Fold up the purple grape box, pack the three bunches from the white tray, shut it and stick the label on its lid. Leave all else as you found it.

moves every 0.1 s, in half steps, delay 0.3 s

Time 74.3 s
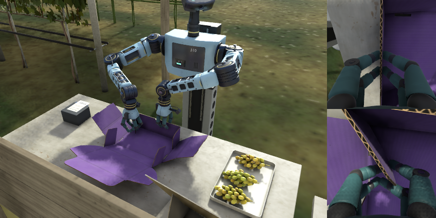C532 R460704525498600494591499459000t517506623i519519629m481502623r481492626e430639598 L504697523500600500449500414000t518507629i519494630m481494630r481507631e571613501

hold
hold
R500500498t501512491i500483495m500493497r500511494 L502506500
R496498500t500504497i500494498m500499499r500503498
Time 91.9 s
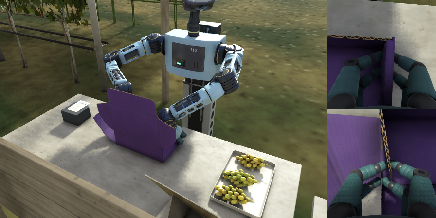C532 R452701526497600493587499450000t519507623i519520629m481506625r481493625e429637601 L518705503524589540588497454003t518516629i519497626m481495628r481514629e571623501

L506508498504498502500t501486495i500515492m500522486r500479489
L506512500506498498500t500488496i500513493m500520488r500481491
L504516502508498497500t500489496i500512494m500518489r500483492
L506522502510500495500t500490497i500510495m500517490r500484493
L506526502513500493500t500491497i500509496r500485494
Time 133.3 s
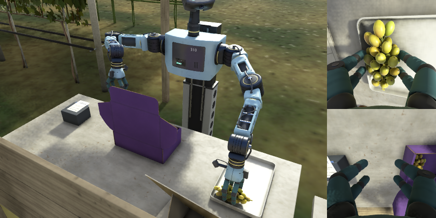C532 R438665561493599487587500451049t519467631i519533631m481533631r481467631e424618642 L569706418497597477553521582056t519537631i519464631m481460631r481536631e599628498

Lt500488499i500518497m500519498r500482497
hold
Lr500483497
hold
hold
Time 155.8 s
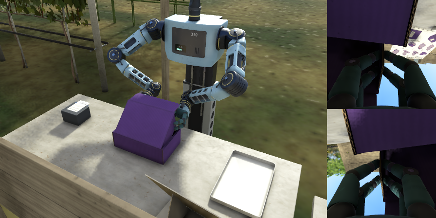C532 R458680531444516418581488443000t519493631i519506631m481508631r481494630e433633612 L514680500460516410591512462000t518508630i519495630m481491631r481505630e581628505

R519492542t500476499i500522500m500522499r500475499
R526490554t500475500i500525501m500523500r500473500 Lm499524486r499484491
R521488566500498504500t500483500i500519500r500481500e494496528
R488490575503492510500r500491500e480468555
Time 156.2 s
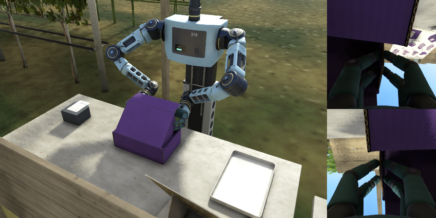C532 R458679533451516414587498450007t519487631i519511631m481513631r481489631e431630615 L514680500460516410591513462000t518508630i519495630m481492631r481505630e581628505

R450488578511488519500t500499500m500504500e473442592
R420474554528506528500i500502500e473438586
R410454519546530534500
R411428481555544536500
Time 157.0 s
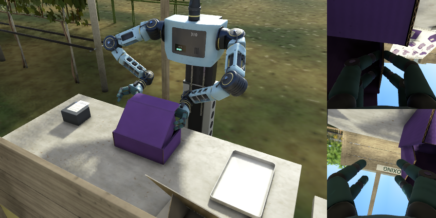C532 R446672549441524423581526447056t519464631i519536631m481536631r481464631e426620630 L514680500460516410592513462000t518508630i519495630m481492631r481505630e581628505

R565404409572478507500e508444370
R603428410574462502500
R631452416575452496500
R646474427575444492500
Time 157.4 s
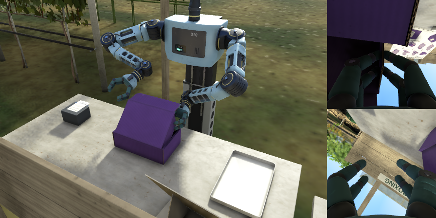C532 R440655538428539443568557454056t519464631i519536631m481536631r481464631e424615618 L514680500460516410592512462000t518508630i519495630m481492631r481505630e581628505

R655488438573440488500
R658496448571436483500
R662502454570432477500
R659510462570430471500
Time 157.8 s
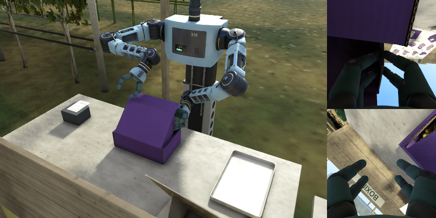C532 R458646523442563449574567499056t519464631i519536631m481536631r481464631e429607595 L514680500460516410591513462000t518508630i519495630m481492631r481505630e581628505

R655516468571430465500
R636526476573432459500 L502500500
R612534482572438455500
R573550490551456466500
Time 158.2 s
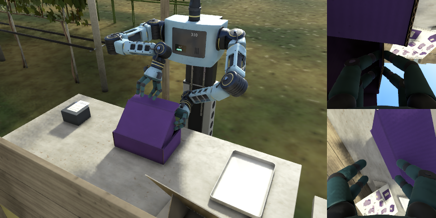C532 R485646515467587464571549551056t519464631i519536631m481536631r481464631e441604577 L514680500460516410591512462000t518508630i519495630m481492631r481505630e581628505

R536560497
R510550501509492493500
hold
hold
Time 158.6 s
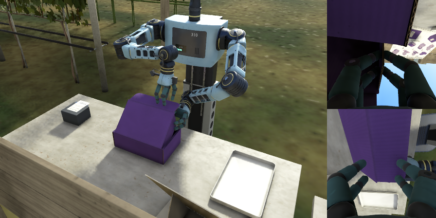C532 R506652511496600495552506585056t519464631i519536631m481536631r481464631e454607567 L515680500460516410591512462000t518508630i519495630m481492631r481505630e581628505

hold
hold
hold
Lt501485493i499515493m499524486r499484492
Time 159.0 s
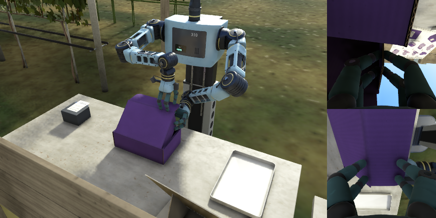C532 R507658511499600499548501587056t519464631i519536631m481536631r481464631e455610567 L515680500460516410591512462000t518508630i519495630m481492631r481505630e581628505

Li499515493m499524486r499484492
R500500500 Li499515492m499525485r499484491
Li499515492m499525485r499484491
Li499515492m499525485r499484491
Li499515492m499525485r499484491
Li499515492m499525485r499484491
R502500502 Li499515492m499525485r499485491
L502500500500500500500t500488495i499511495m499519490r499488494
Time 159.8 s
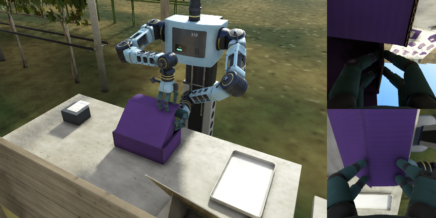C532 R507658511499600499549501587056t519464631i519536631m481537631r481464631e455610567 L515680500460516410591512462000t519508630i519495630m481492631r481505630e581628505

L502500500496506496500t500496498i500504498m500507497r500496498e510500499
L502500502493512489500t500501500i500499500m500499500r500501500e522502498
L506500504491516483500t500503500i500497500m500497500r500503500e532504496
Rm500499499 L509498511491518483500t500505500i500495500m500495500r500504500e538506497
L516494525493514487500t500514500i500484500m500487500r500515500e540514503
L523490540t500515499i500487500m500489500r500516499e539524509
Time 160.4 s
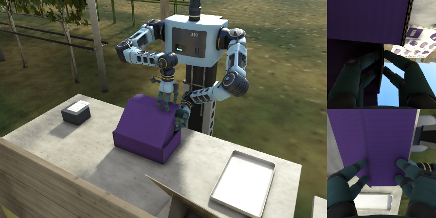C532 R507658511499600499549501587056t519464631i519536631m481536631r481464631e455610567 L515680500457516411590508458000t519510631i519493630m481491631r481507631e583628505

L532490553t500508500r500512500e543534517
Rm500501500 L544488553498502498500t500501500i500496500r500504500e557536520
Rm500501501 L572490530495508492500e593514515
L590492501493516485500e620476501
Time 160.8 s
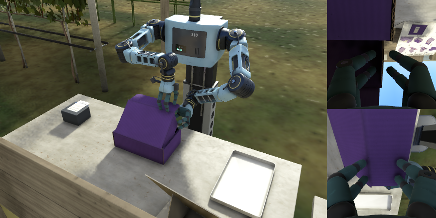C532 R507658511499600499549501587056t519464631i519536631m481535630r481464631e455610567 L518679504452516414587500451027t519524630i519481631m481480631r481521631e589630505

L571504467513522489500e621438489
L530514444538522499500e601418486
L491522429558518506500e579416488
L472524424563516511500e559424492
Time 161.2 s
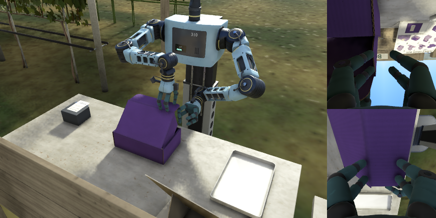C532 R507658511499600499549501587056t519464631i519536631m481536631r481464631e455610567 L529678508448517416584495446028t519523631i519478631m481478631r481523631e602633507

L464520425563518511500e548430496
L463516427563518511500e536436497
L465512431563520511500
L465508439564520509500
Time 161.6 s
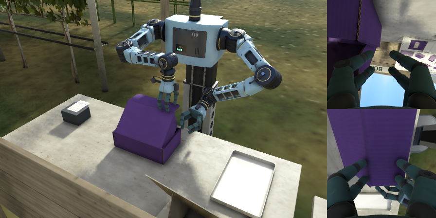C532 R507658511499600499549501587056t519464631i519536631m481536631r481464631e455610567 L528682496439539431578514439028t519523631i519478631m481478631r481522631e617620505

L466506447566524507500
L467504457566526505500
L470502470568528503500
L472502478568530501500
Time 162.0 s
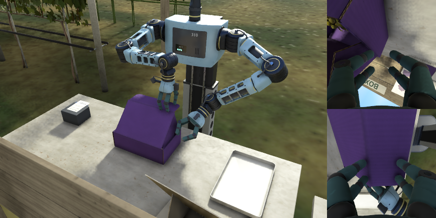C532 R507658511499600499549501587056t519464631i519536631m481536631r481464631e455610567 L522685485430556456569541440028t519522631i519478631m481478631r481522631e622611505

L475500484566532497500e408444467
L477500490567534493500e402468472
Re502500498 L480500496565536487500e403502481
L484504505563534485500e409536487
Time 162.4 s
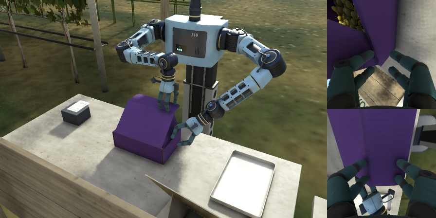C532 R507658511499600499549501587056t519464631i519536631m481536631r481464631e455610567 L517687481424565492560563451028t519523631i519478631m481478631r481522631e617602501

L489514507545526487500e434552495
Rm500499499 L495526508525514492500e464556501
L500534506e486552505
L502534504e496546506
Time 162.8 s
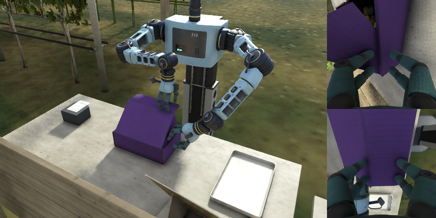C532 R507658511499600499549501587056t519464631i519536631m481536631r481464631e455610567 L514687480430565530556576466028t519523631i519478631m481478631r481522631e601600498

L502526504
Rm500501500
Rm500501501
Li500502500m500503500
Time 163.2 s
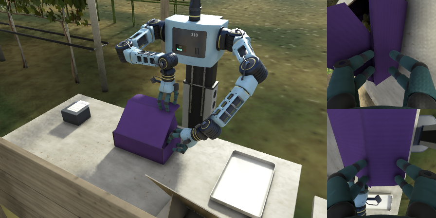C532 R507658511499600499549501587056t519464631i519536631m481535630r481464631e455610567 L514693481433564538556577469028t519523631i519478631m481478631r481522631e597608498

Li500503500
Li500504500m500504500
R502504506483500509500 Lm500505500
R509512517456500525500 L500508506i500505500m500506500
R514526523431500539500 L502508506i500506500
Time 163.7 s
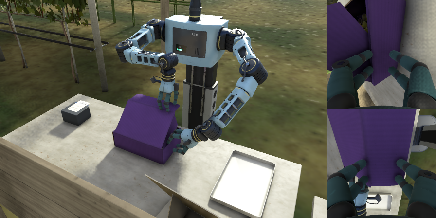C532 R507658511499600499549501587056t519464631i519536631m481536631r481464631e455610567 L514693481433564538556577469031t519523631i519475631m481475631r481522631e597610498

R516540525416500546500 Lm500507499
R513546519421500542500 Li500507500
R505542508435498533500 Lm500508498
R496534494456498521500 Li500508499m500509498
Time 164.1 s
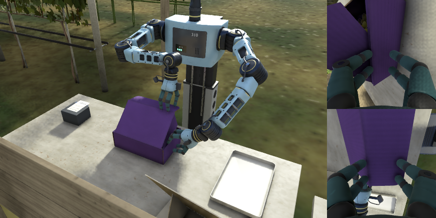C532 R508660512487597480547524585056t519464631i519536631m481536631r481464631e453610568 L514693481433564538555577469031t519523631i519475631m481475632r481522631e597610498

R488530479481500509500
R480534466506500494500m500499500 Li500509498m500509498
R475544456531500484500 Li500509498m500510498
R475548460536500481500 Li500509498
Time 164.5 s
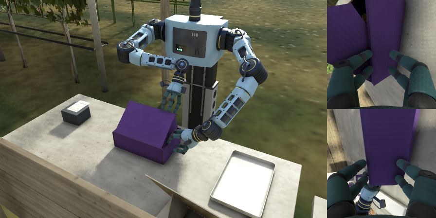C532 R509666514469577445538564567056t519464631i519536631m481537631r481464631e454612567 L514693481432564537555577469031t519523631i519475632m481475631r481522631e597610498

R482540473525500486500i500499500 L500510504i500509498m500510498
R491528487513500491500i500498500m500497499 Li500510498m500510498
R494516496 Lm500511498
Rm500497500r500502500
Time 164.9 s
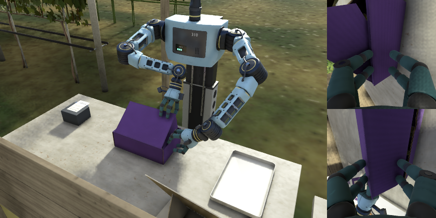C532 R506673508473584453541554573057t519464631i519537631m481538631r481463631e454614568 L514693481432564537555577469030t519523631i519476631m481476631r481522631e597610498

Rt500505500i500493500m500493500r500508500 Li500510498m500511498
Rt500507499i500490499m500491499r500510499 Li500510498m500511498
hold
Li500511497
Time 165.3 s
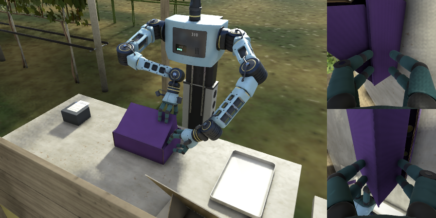C532 R505676507476587457543549576059t519463631i519538631m481538631r481463631e454615569 L514693481432563537555577469030t519523631i519477631m481477631r481522631e597611498

Rt500504500m500494500 Lm500512497
Rt500502500i500496500m500497500r500504500
R498502502t500501500i500498500m500499500r500502500
R498510504500500500500t500500501i500499500r500501500 Li500511498m500512497
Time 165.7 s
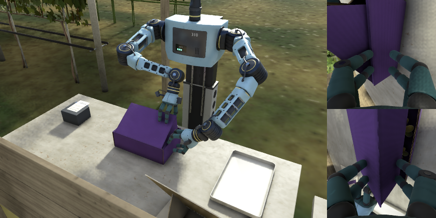C532 R505676506476587457543549576053t519466630i519535631m481535630r481466630e454615569 L514693481432563538555577469029t519523631i519477631m481477632r481522631e597611498

R500518506498500502500i500499500m500500501r500501500
R503524512489500507500i500499500r500501500 Lm500512497
R507524519t500500499i500499500m500500501r500500501
R510516525517500491500i500499500m500499500
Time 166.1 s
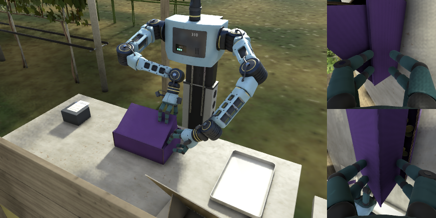C532 R505677507476587457542549576055t519465631i519536631m481536630r481465631e454615569 L514693481432563537555577469029t519523631i519477631m481477631r481522631e597611498

R512506531550500474500t500501500m500499500 Li500512497m500513497
R507510539571500461500t500504500i500495500m500495499r500507499
R501522544573500457500t500507500i500492499m500492499r500512498
R493532542557500466500
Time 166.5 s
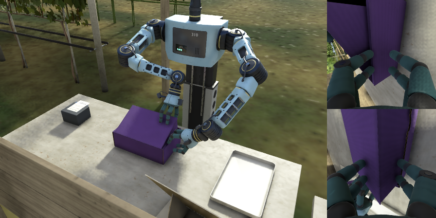C532 R507680510476587458543549576058t519463631i519537631m481537631r481462631e454617569 L514693481432563538555577469029t519523631i519477631m481477631r481522631e597611498

R487534535538500477500t500505499i500492499m500492499r500509499
R488532521521500488500t500501500i500498500m500497500r500503500
R493526512t500499500i500501500m500501500r500499500 L504508504
R498518504t500498501i500504501m500503501r500496501 L514492501497500492500i500512497m500513496
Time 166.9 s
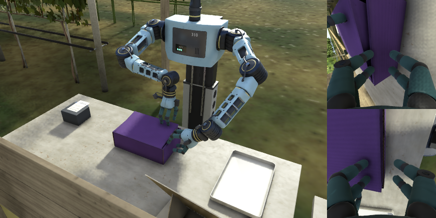C532 R507684517496600494549507587045t519468631i519530630m481530630r481470630e453619571 L514693481432563538555577469029t519523631i519478631m481478631r481522631e597611498

R498502502t500495501i500508501m500508501r500492501 L524476498495500488500
R496462504t500494501e490478499 L530460496491500485500e534456497
R494442506e486468499 L524456496493500489500i500498500m500498500e534464499
R495450508t500498500 L516470501i500492502m500491502
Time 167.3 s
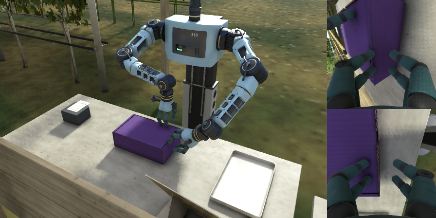C532 R506688519500600500549500587045t518468631i519530631m481530631r481470630e452622572 L515692481433565537557576468025t519523631i519482630m481482630r481522631e598610498

Rt500501500 Li500491502m500490503
Lm500493502
Li500496501
hold
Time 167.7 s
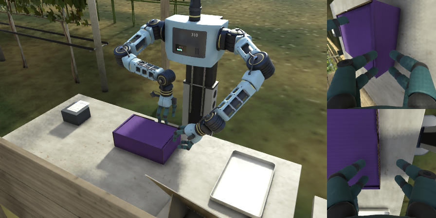C532 R506681520500600500549500587056t518463631i519535631m481536631r481464631e450618572 L519687480437570535561572466021t519523631i519485629m481485629r481522631e603603498

R498494506 L500496502
R493486508498502498500 L502490502498502498500
R477474506492520479500 L496482496482526497500
R460464503481546454500 L489474489464556495500e458486495
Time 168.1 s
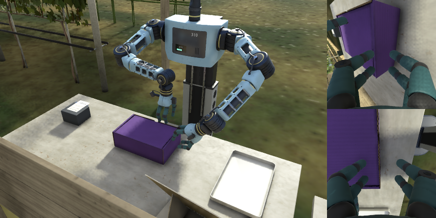C532 R505681519500600500549500587055t518464631i519536631m481536631r481464631e450618572 L519687480437570535561572466028t519523631i519479631m481479631r481522631e604603498

R434464501477570436500 L478470478450580492500e432484495
R414470501473584430500 L468466473443592490500e414484497
R397476504475590430500 L462462469441596487500e402476499
R389484508477592432500 L458458469441598485500
